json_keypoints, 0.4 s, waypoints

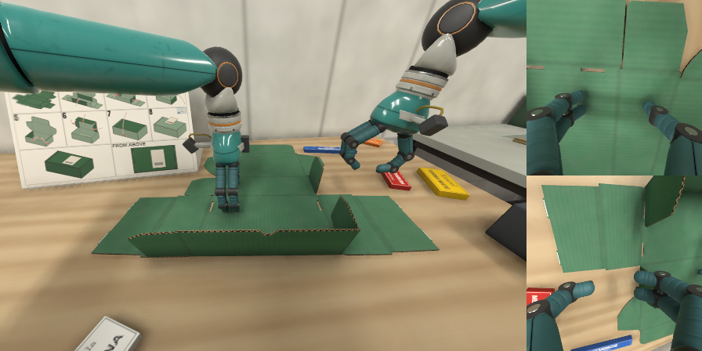R 511 -213 82, 0 24 -97, -2 97 24, 48, tips 0 -33 130, 12 32 131, -12 32 130. L 515 69 19, -1 0 -100, 100 1 -1, 80, tips 0 49 145, 12 -48 146, -12 -48 147. Base. Head 0 33. Camera 195 0 270, 84 0 -54, 0 -100 0
{"right": {"points": [510.5, -241.1, 198.4, 511.3, -245.7, 73.7, 510.1, -179.4, 89.9], "thumb": [0.0, -33.3, 129.9], "index": [11.5, 32.0, 130.6], "middle": [-11.5, 32.1, 130.3]}, "left": {"points": [516.1, 69.1, 138.7, 564.8, 69.0, 18.2, 464.8, 68.3, 19.3], "thumb": [0.0, 49.1, 145.4], "index": [11.5, -48.1, 146.5], "middle": [-11.5, -47.9, 146.5]}, "base": [0.0, 0.0, 0.000], "head": [0.000, 0.577]}

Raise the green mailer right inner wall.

{"right": {"points": [468.8, -289.9, 160.7, 468.8, -294.4, 36.0, 467.7, -228.3, 52.2], "thumb": [0.0, -33.0, 130.0], "index": [11.5, 31.9, 131.2], "middle": [-11.5, 31.6, 130.9]}, "left": {"points": [512.0, 69.9, 119.6, 554.7, 69.8, -0.5, 468.8, 69.9, -0.3], "thumb": [0.0, 44.0, 146.6], "index": [11.5, -43.4, 147.3], "middle": [-11.5, -45.8, 147.6]}}
